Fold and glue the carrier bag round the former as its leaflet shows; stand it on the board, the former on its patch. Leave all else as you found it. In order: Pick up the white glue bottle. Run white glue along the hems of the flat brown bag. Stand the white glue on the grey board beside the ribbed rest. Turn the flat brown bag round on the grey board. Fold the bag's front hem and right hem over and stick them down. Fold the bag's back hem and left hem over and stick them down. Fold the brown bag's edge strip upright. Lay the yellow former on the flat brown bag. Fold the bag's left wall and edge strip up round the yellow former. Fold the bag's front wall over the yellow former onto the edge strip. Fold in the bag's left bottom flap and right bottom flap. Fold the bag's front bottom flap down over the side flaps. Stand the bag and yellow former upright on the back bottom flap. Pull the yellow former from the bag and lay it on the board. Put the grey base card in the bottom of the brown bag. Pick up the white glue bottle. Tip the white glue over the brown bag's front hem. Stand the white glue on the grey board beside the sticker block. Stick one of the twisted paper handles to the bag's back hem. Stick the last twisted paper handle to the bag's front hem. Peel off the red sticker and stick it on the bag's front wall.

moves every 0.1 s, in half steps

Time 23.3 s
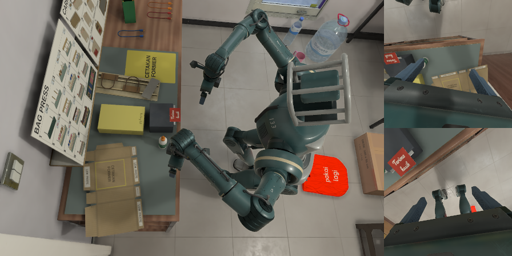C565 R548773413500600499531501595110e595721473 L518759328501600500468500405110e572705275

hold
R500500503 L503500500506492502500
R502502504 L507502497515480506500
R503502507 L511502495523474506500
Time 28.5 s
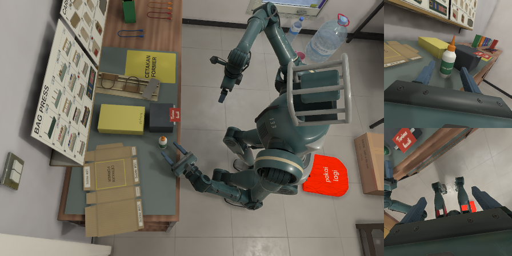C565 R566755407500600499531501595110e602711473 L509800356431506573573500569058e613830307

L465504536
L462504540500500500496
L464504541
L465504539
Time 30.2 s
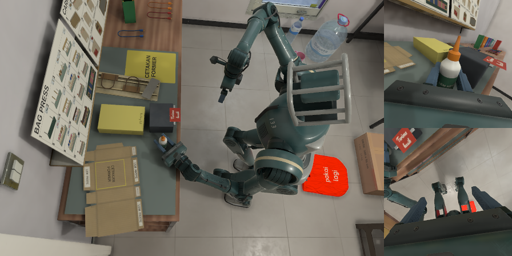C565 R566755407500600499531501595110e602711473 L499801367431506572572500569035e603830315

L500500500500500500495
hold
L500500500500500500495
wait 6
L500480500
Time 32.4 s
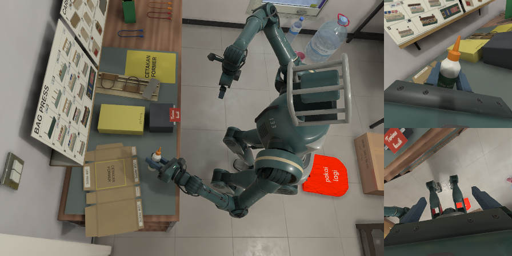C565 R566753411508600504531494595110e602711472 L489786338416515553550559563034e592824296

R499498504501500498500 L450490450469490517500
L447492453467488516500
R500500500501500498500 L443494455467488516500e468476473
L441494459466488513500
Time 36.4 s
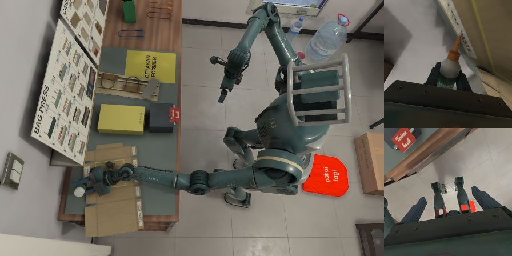C565 R566755407501600500531500595110e602710472 L418799305407521470537565433034e544787314

L506500467
L506500467
L505498469
L506490475
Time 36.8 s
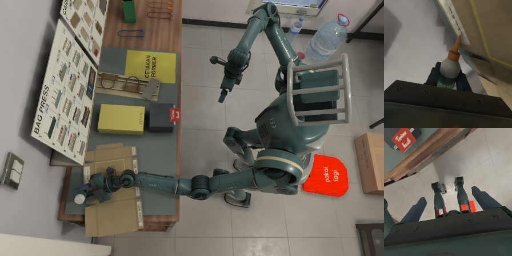C565 R566755407501600500531500595110e602710472 L419799299407521470536565433034e545789309

L507484476497500498500
L517486455489504492500
L525492430478510487500e523506421
L530498411473514483500
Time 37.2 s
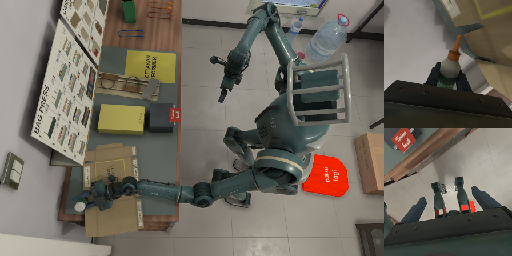C565 R566755407501600499531500595110e602711472 L423797289407523471538558427034e548790300

L531498410473514483500
L530496411473512483500
L530498411471512482500
L530498411472512480500
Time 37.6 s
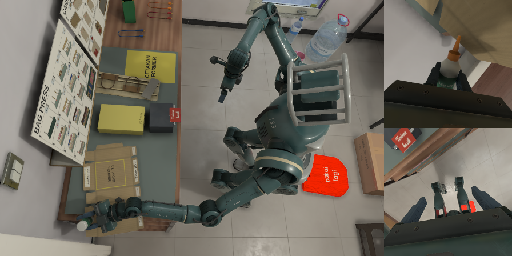C565 R566755407501600499531500595110e602711472 L429796271408529474536537414034e554787282

L530500416475512483500
L523506436484508489500
L516516463492504494500
L520516492490504493500
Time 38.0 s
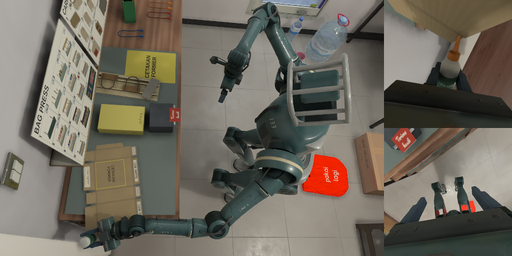C565 R566755407501600499531500595110e602711472 L434797257409534476533522408034e559782273

L531510512485506490500
L535504520481508489500
L536504522481510489500
L534504521482510487500
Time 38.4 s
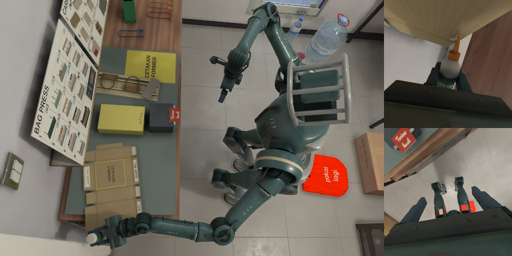C565 R566755407501600499531500595110e602711472 L441799261411538476529508405034e565782267

L535504520482508487500
L535504520480508486500e522478472
L535506520480508486500
L535502520482508487500
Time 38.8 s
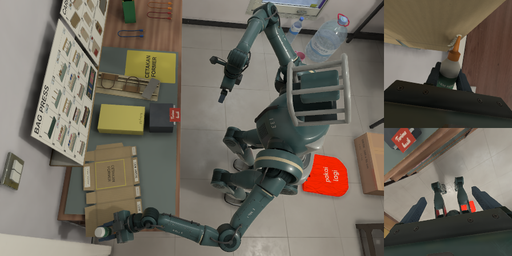C565 R566755407501600500531500595110e602711472 L448800265413543476523492403034e569778261

L537504521482510487500
L536504518482510487500
L533502519484508489500
L525494513489504492500
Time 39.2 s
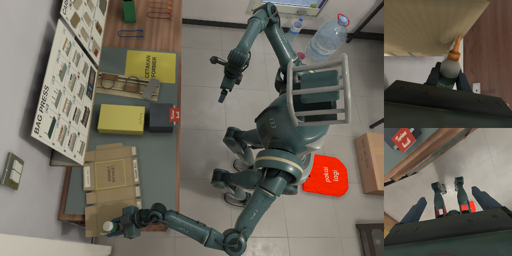C565 R566755407501600500531500595110e602711472 L456800269416548476516478404034e573774257

L519486508
L523486509
L534492514
L539496515
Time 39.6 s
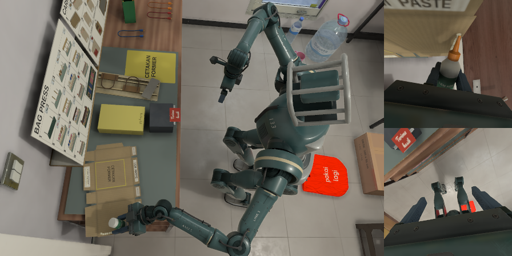C565 R566755407501600500531500595110e602711472 L461798271416548475515476404034e576771254

L539500515
L532508513
L525514513
L511512520
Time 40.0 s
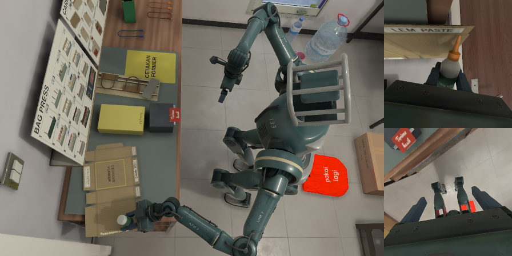C565 R566755407501600500531500595110e602711472 L468799274416548475515476404034e580767251

L500506532
L494500537
L494498537
L494500537
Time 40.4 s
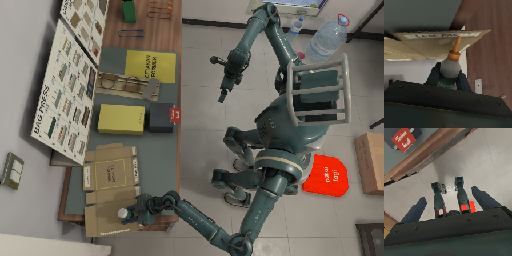C565 R566755407501600500531500595110e602711472 L468800281416548475515476404034e577772254

L494500537
L496500524
hold
hold
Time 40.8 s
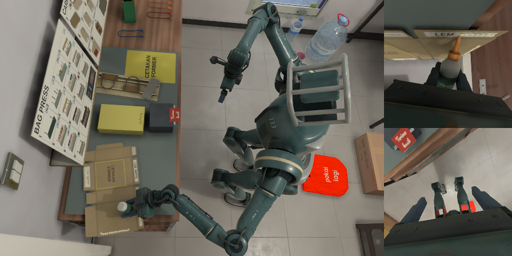C565 R566755407501600500531500595110e602711472 L467800286416548475515476404034e574775256

hold
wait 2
L500502500
hold
hold
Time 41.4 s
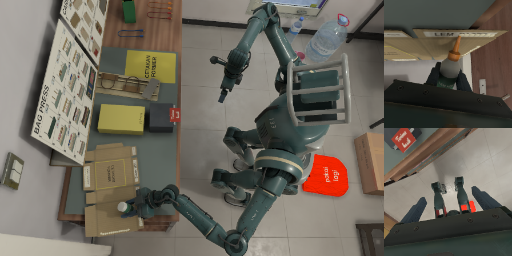C565 R566755407501600500531500595110e602711472 L467800286416548475515476404034e574775256

hold
hold
hold
L497500515
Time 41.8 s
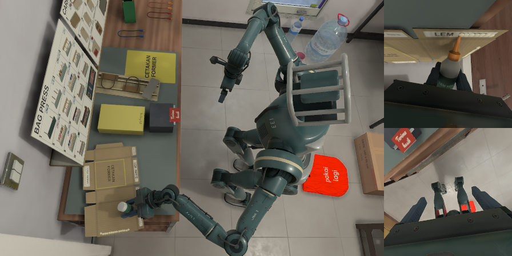C565 R566755407501600500531500595110e602711472 L467800286416548475515476404034e574775256

L494500530
L492500539
L494500537
L494500537
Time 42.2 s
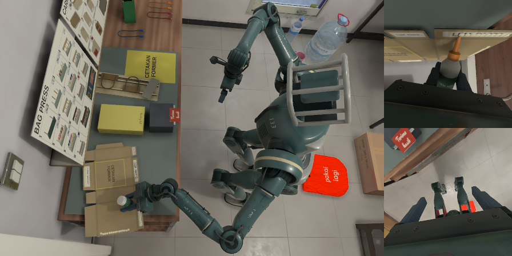C565 R566755407501600500531500595110e602711472 L466800293416549475515476404034e571780261

L494498537
L495492528
L497486518
L496488519
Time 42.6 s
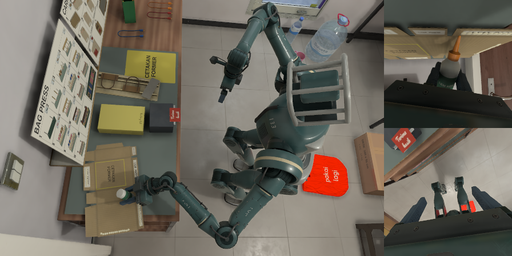C565 R566755407501600500531500595110e602711472 L465799299416548475515476404034e567782264

L496496527
L496506527
L497514522
L497510522
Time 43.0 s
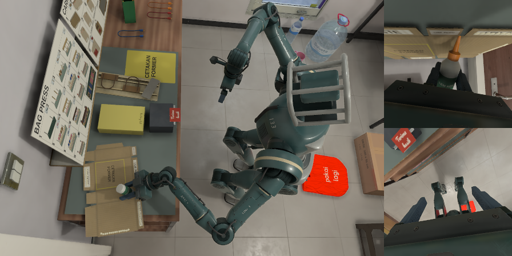C565 R566755407501600500531500595110e602711472 L464800304416548475515476404034e565785268

L496504527
L495500528
L495500528
L495500528500502500500
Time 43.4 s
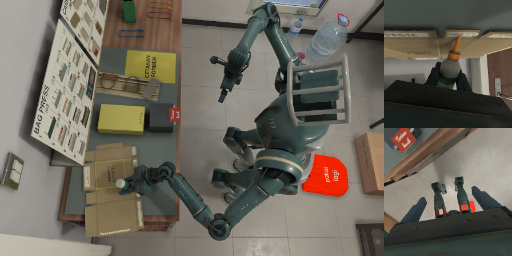C565 R566755407501600500531500595110e602711472 L463800309416548475515476404034e562787272

L495498528
L495492521
L497486515
L498488520e489496512
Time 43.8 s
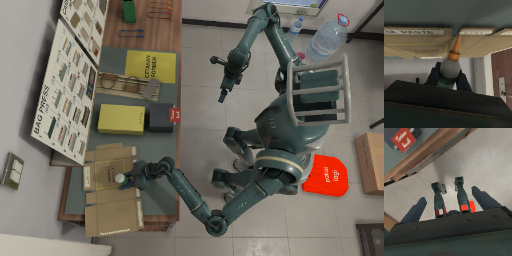C565 R566755407501600500531500595110e602711472 L462799314416548476514476404034e560788276

L496494527e487500518
L496508527e489506519
L496514524
L496510527
